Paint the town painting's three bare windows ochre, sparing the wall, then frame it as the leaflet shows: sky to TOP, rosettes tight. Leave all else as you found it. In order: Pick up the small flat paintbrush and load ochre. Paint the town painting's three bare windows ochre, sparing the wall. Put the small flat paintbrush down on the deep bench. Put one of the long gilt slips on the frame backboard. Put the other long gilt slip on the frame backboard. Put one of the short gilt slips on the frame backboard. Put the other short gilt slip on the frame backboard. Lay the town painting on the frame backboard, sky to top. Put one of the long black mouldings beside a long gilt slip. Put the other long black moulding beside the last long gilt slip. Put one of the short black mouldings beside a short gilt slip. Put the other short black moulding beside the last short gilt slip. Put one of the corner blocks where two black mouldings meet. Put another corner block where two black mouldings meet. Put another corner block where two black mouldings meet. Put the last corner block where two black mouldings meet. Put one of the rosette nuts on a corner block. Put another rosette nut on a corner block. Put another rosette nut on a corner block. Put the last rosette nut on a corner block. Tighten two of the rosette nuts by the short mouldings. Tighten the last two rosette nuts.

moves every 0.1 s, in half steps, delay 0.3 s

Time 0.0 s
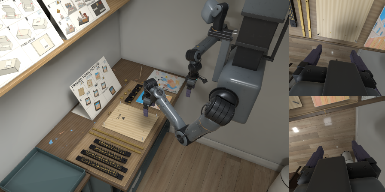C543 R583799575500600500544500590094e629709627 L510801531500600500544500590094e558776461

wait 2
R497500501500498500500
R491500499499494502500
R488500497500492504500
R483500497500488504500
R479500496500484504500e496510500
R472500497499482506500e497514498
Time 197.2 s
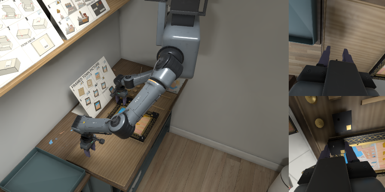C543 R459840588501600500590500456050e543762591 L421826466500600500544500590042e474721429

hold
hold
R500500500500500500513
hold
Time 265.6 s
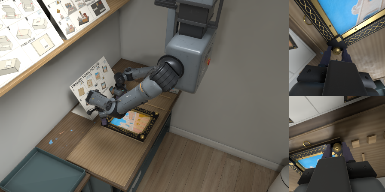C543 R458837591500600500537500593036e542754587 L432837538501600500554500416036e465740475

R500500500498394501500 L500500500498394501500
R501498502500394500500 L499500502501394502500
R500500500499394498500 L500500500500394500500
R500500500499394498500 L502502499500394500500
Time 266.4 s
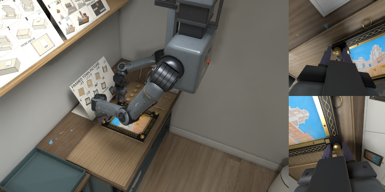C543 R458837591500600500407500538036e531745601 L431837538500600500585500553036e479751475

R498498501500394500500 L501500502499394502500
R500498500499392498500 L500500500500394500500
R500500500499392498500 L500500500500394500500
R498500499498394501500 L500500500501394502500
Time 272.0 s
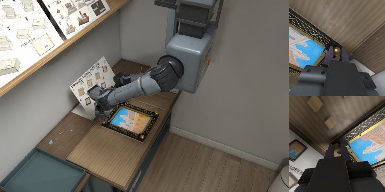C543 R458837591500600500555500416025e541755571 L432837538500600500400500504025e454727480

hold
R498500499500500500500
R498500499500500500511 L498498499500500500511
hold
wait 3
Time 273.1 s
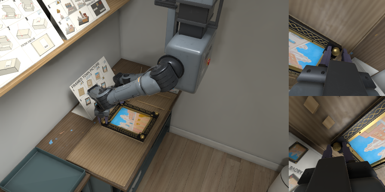C543 R458837591500600500552500415036e540755570 L431837538500600499400500508036e453726480

R501500502501394502500 L502500499500394500500
R500500500500394500500 L499500498500392500500
R502500499500392500500 L500500500500392500500
R500500500498392501500 L500500500500394500500
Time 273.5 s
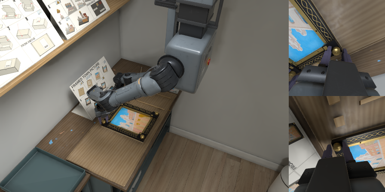C543 R458837591500600501589500455036e542756573 L431837538500600500411500454036e455729479

R500500500498394499500 L502500499500394500500
R498500501500394500500e491492536 L500500500498392501500e527528491
R498500501500394500500 L498500501498392501500
R502500501498394499500 L502502501500394500500
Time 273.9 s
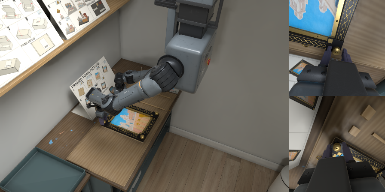C543 R458837591500600500589500545036e544756581 L432837538501600500484500401036e460735476

R500500500498394499500 L501500502501394502500
R500500500500394500500 L500500500501392502500
R500500500500394500500 L500500500500392500500
R500500500498394501500 L500502500500394500500
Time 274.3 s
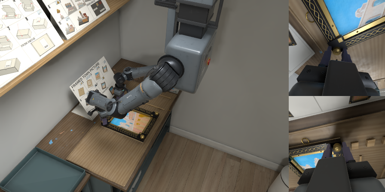C543 R458837591500600500536500593036e542754587 L432837538501600500554500416036e464740475

R498498501498394501500 L499500502500394500500
R500500500499394498500 L500500500500394500500
R500500500499394498500 L501500498500394500500
R500498500500394500500 L499500498500394500500
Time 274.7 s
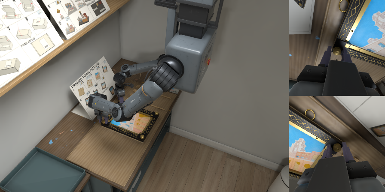C543 R458837591499600500456500590036e537750595 L432837538500600500599500483036e471746474

R501500502500394500500 L501502502500394500500
R500500500500394500500 L501502502498392501500
R500500500500394500500 L500500500499394502500
R500500500499394498500 L500500500501394502500
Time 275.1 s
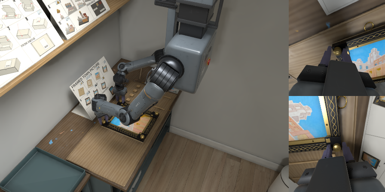C543 R458837591500600500404500528036e531744602 L431837538500600501579499561036e480751474

R500500500499394498500 L500500500500394500500
R500498500500394500500 L500498500500394500500
R500498500500394500500 L500500500499394502500
R500500500500392500500 L502502499499394502500
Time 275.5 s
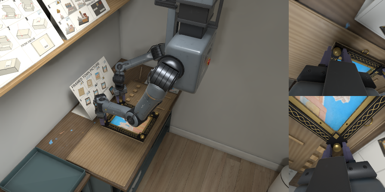C543 R458837591500600500414501448036e526738606 L432837538500600500508500600036e490755476

R500500500498392501500 L499500502501394502500
R501500502500394500500 L498500501500394500500
R498500501500394500500 L500500500498394501500
R498500499499394498500 L500498500498394501500
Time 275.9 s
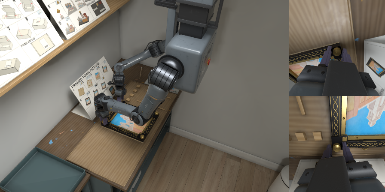C543 R458837591500600500491500400036e521732609 L431837538500600500424500565036e498757481

R499498498500392500500 L500500500498394501500e508494523
R500498500500418500500 L500500500499420502500
R502500501500462500500 L500500500501464502500
L500500500500492500500
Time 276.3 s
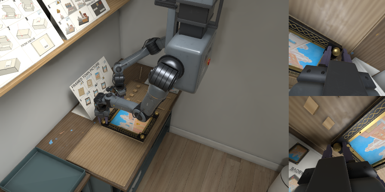C543 R458837591500600501567501426036e516727610 L432837538501600500401501488036e500756487

hold
R498500501500502500464 L499500498500500500464
hold
hold
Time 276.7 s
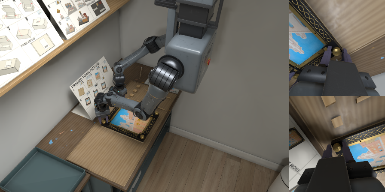C543 R458837591500600500579501439036e516725611 L432837538500600500404500472036e500755488

hold
hold
hold
L498500501
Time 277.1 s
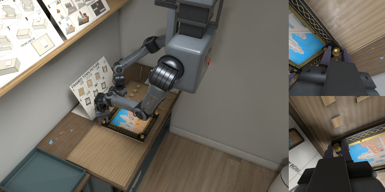C543 R458837591500600500579500438025e516725611 L432837538500600500404500472030e500755488

hold
R500500500500524500500 L498500501500526500500
R500500500500568500500 L498500501500570500500
R500500500500598500500 L498500501500598500500
R500500500500606500500 L498500501500608500500
R498500501500608500500 L498500501500610500500
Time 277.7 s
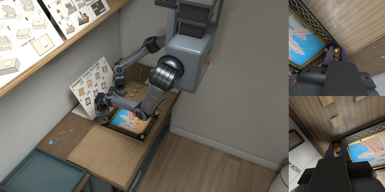C543 R458837591500600500568500427025e517727611 L432837538500600500401500487025e500756486

R498500499500608500500 L498500501500608500500
R498500499500606500500 L500500500500608500500
R498500499501606502500 L500500500500610500500
R498500499501608502500 L500500500500610500500e470494479
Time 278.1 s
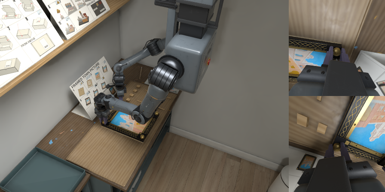C543 R458837591500600500504500400025e519731609 L432837538500600500416500555025e498757482

R500500500500608500500 L500500500500608500500
R498500499498608501500e523528484 L499500498500610500500
R500500500500606500500 L499500498500610500500
R500500500500606500500 L499500498500610500500
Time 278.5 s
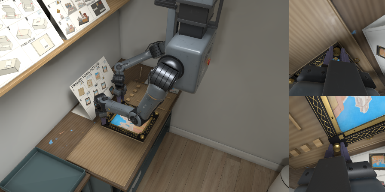C543 R458837591500600500429501430025e523736608 L431837538500600500484500599025e493756478

R500500500500606500500 L499500498501608502500
R500500500500608500500 L499500498501608502500
R500500500500608500500 L499500496498608501500
R500500500500608500500 L499500496498610501500
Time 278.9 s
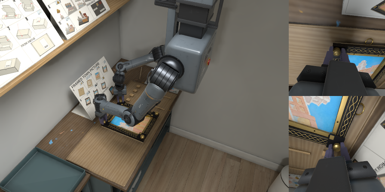C543 R458837591500600500401500515025e529743603 L432837538500600501570500571025e483752475

R500500500500606500500 L499500496498610501500
R498500501500606500500 L497500497498608501500
R498500501500608500500 L497500497498608501500
R498500501500608500500 L497500497501608502500
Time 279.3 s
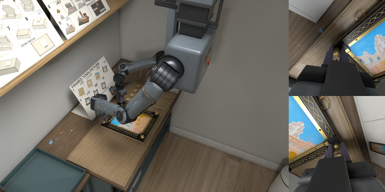C543 R458837591500600500437501578025e533747599 L432837538500600501600500507025e475748474

R500500500500606500500 L497500497501608502500
R500500500500606500500 L495500497499610502500
R498500501500606500500 L495500497499610502500
R498500501500606500500 L495500497498608501500
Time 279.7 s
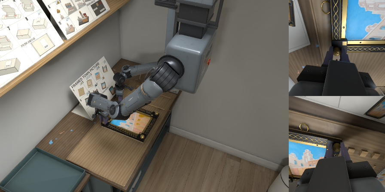C543 R458837591500600500525500597025e540753589 L432837538501600501565500424025e465741475

R498500501500606500500 L496500499498608501500
R500500500500606500500 L496500499501608502500
R500500500500606500500 L494500500501608502500
R500500500500606500500 L494500500501608502500
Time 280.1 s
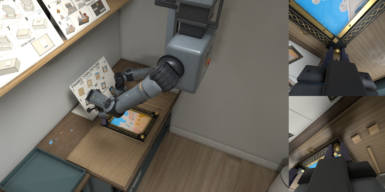C543 R458837591500600500583500556025e543756583 L432837538501600500498500400025e461737476

R498500501500606500500 L496500501501610502500
R498500501500606500500 L496500501501608502500
R500500500500606500500 L496500501501608502500
R499500498500582500500 L496500501501584502500
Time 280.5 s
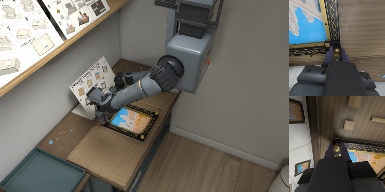C543 R458837591500600500597500477025e544757576 L432837538501600500425500434025e457732478

R499500498500538500500 L496500501500540500500
hold
hold
R500500500500498500511 L498498501501500502511
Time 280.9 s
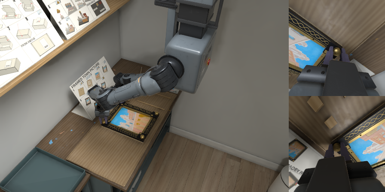C543 R458837591500600500555500416025e540755570 L432837538500600500400500503025e453727480

hold
hold
hold
L498500501
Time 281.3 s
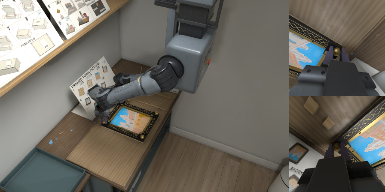C543 R458837591500600500551500414025e540755570 L432837538500600500400500508025e453726480

R498500499
R498500499500490500500 L502500499500492500500
R498500501500452500500 L502500501500454500500
R498500501500412500500 L500500500500414500500
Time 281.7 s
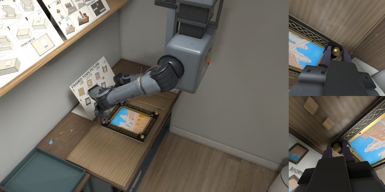C543 R458837591500600500551500414036e540755570 L431837538500600500400500508036e453726480

R502500501500396500500e519506532 L500500500500396500500
R500500500500394500500 L500502500500392500500
R500500500500392500500 L500502500500392500500
R499500498498392501500 L500500500500394500500
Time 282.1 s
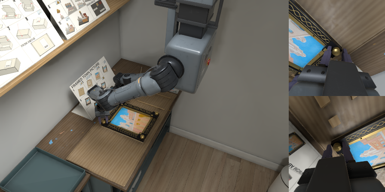C543 R458837591500600500578500438036e541756572 L432837538500600500404500473036e454728479

R500500500498394501500 L500500500500394500500
R498500501498394501500 L500500500500394500500
R500500500500394500500 L500500500500392500500e525528491
R500500500500394500500 L500500500500392500500
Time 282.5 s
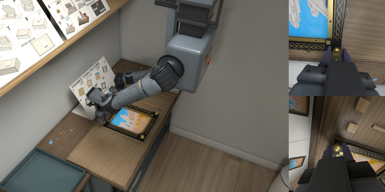C543 R458837591500600501599500516036e544756579 L431837538500600500455500411036e458733477

R500500500499394498500e480484541 L502502499500394500500
R501500502499394498500 L501500502500394500500
R499498502498394501500 L499500502500394500500
R500500500498394499500 L500500500500392500500
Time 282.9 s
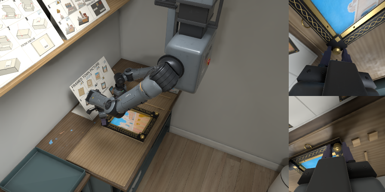C543 R458837591499600501555500584036e542755586 L432837538501600500536500407036e463739475

R499500498499394498500 L502500499500394500500
R499500498500394500500 L500500500498394501500
R502500501500394500500 L500500500500392500500
R501500502499394498500 L501502502501392502500
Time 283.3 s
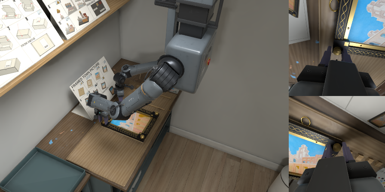C543 R458838591500600500475500597036e537750595 L432837538501600501593500463036e469744474

R500500500499394498500 L499502498499394502500
R498498499498394501500 L500500500500394500500
R500500500498394501500 L500500500500394500500
R501500502500394500500 L500500500500394500500
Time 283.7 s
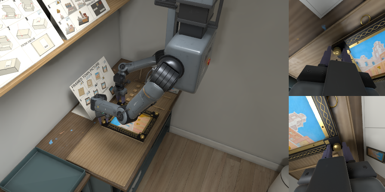C543 R458838591500600500412500547036e531744601 L432837538500600500590500544036e478750474

R500498500500394500500 L500500500501394502500
R500498500500394500500 L500500500499394502500
R500500500500392500500 L501500502498394501500
R498500501500392500500 L501500502501396502500
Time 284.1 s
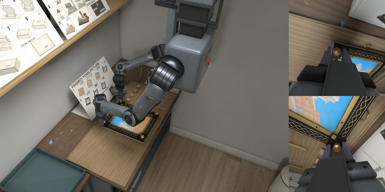C543 R458837591500600500409500458036e525737607 L431837538500600500518500598036e490755476

R498500501500394500500 L500500500501396502500
R500500500500394500500 L500500500500394500500
R500500500500394500500 L500500500498394501500
R500498500500394500500 L500500500498394501500
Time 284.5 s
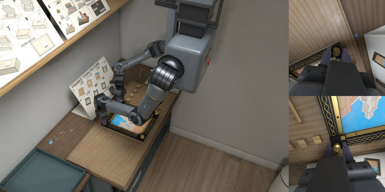C543 R458837591500600500461500408036e522733609 L432837538500600500448500586036e495757479

R499500498499392498500 L500500500499394502500
R500500500500400500500 L500500500499402502500e506494523
R500498500500440500500 L498498501500440500500
L500500500500480500500
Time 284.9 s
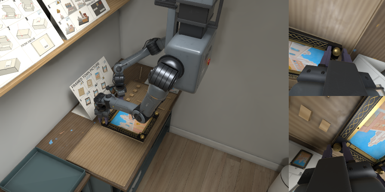C543 R458837591500600500541500409036e518728610 L432837538501600500402501520036e499756485

R499500498500498500500
R500502500500500500464 L499500498498502501464
hold
hold
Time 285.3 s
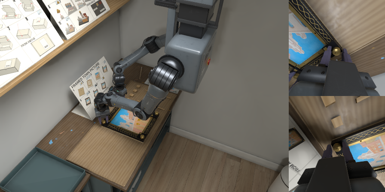C543 R458837591500600501578500438036e515725611 L432837538500600500404500472036e500755488

hold
hold
hold
R500500500500508500500 L498500501500508500500
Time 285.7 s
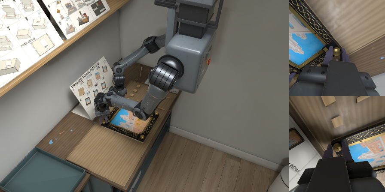C543 R458838591500600500579500438026e515725610 L432837538500600499404500472025e500755488

R500500500500546500500 L498500501500546500500
R500500500500586500500 L498500501500586500500
R500500500500604500500 L498500501502606499500
R498500499500606500500 L498500501502608499500
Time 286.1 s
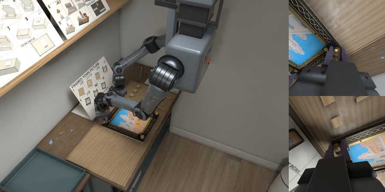C543 R458838591500600500577500436025e515725610 L432837538500600499403500475025e500755488

R498500499500608500500 L498500501500608500500
R498500499501608502500 L500500500500610500500
R498500501501608502500e525528493 L500500500500610500500
R498500501500606500500 L500500500501610502500
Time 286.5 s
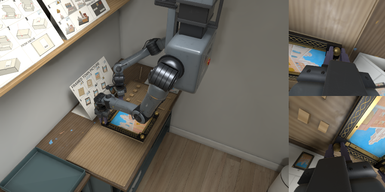C543 R458838591501600500504500400025e519731609 L432837538500600500416500554025e497756481

R498500501500606500500 L499500498501610502500e465494478
R498500501500608500500 L499500498500610500500
R498500501500608500500 L499500498500610500500
R500500500501606502500 L499500498500608500500
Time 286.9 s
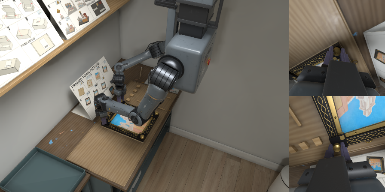C543 R458838591501600500437500423025e523735607 L432837538500600500474500596025e494756478

R500500500500608500500 L499500498500608500500
R500500500500608500500 L499500498500608500500
R500500500500606500500 L499500498500610500500
R500500500500606500500 L499500496498610501500
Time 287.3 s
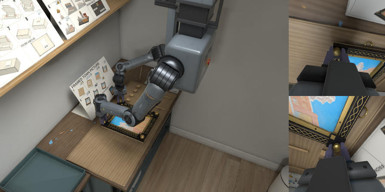C543 R458838591500600500400500495025e527740605 L432837538500600501554500584025e485754475

R500500500500606500500 L499500496498610501500
R500500500500608500500 L497500497500608500500
R500500500500608500500 L497500497500608500500
R500500500500606500500 L497500497499610502500
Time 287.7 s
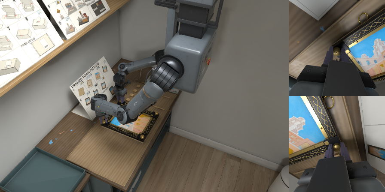C543 R458838591500600500429500570025e532746600 L432837538500600501598500517025e476749474

R499500498500606500500 L497500497499608502500
R499500498500606500500 L497500497501608502500
R499500498500606500500 L495500497501610502500
R499500498500606500500 L495500497501610502500
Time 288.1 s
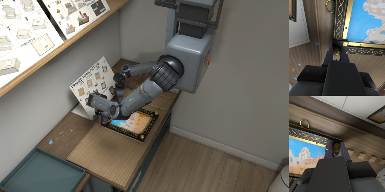C543 R458838591500600500504500600025e538751593 L432837538501600501579500439025e467743475

R499500498500608500500 L496500499501608502500
R499500498500608500500 L496500499501608502500
R499500498500606500500 L496500499501610502500
R499500498500606500500 L496500499501610502500
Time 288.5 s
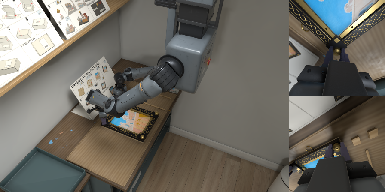C543 R458838591500600500583500556025e543756583 L432837538501600500498500400025e460736477

R498500501501608502500 L496500499501610502500
R498500501502608501500 L498500499498610501500
R499500498502608499500 L499500496498610501500
R497500497500600500500 L499500496498604501500
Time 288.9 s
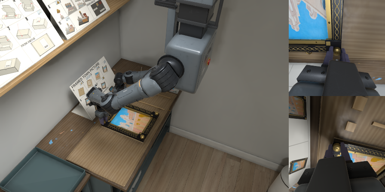C543 R458838591500600500597500477025e543756575 L432838538500600501426501433026e456731478

R497500497500562500500 L497498497500566500500
hold
hold
hold
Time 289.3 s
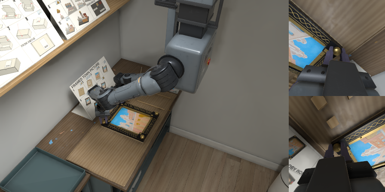C543 R458838591500600500559500420026e541755571 L432838538500600500400500498025e454727481

R498500499500500500516 L498498499499502502515
hold
hold
hold
